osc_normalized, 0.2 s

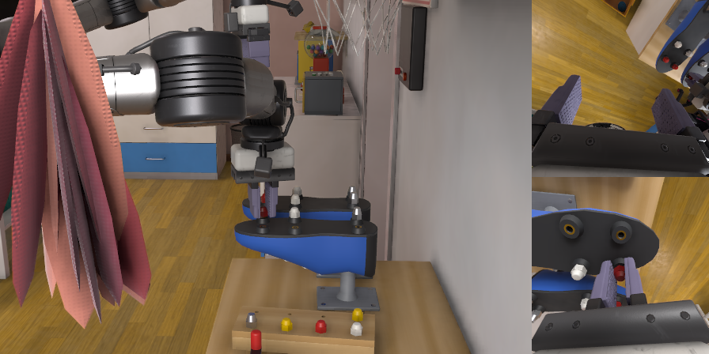R 523 11 152, 0 0 -100, -100 -6 0, 14. L 544 296 362, 5 -4 -100, 13 -99 4, 94. Camera 375 -1043 500, 14 95 -27, 99 -15 -1

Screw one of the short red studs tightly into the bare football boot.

[0.005, 0.000, -0.001, -0.001, 0.000, -0.714, 0.77, 0.000, 0.001, 0.000, 0.000, 0.000, 0.000, -1.00]
